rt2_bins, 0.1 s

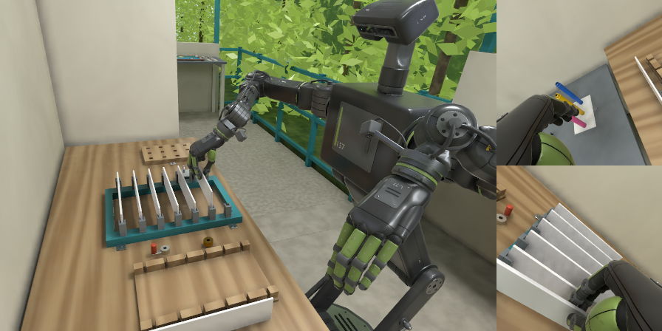R 438 -276 956, 6 -5 -100, 100 -4 6, 0, tips 15 38 124, 24 53 126, 7 54 125, -10 39 58, -22 41 51. L 349 338 1106, 0 0 -100, -97 -25 0, 96, tips 15 12 123, 21 -106 124, 4 -106 125, -13 -107 122, -28 -104 102. Base. Camera 666 615 1434, -36 -83 -43, -93 37 7

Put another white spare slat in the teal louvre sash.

0 128 130 127 128 128 128 255 128 128 128 128 128 128 128 128 128 128 128 128 128 128 128 128 128 128 128 128 128 0 128 128 128 128 128 128 128 128 128 128 128 128 128 128 128 128 128 128
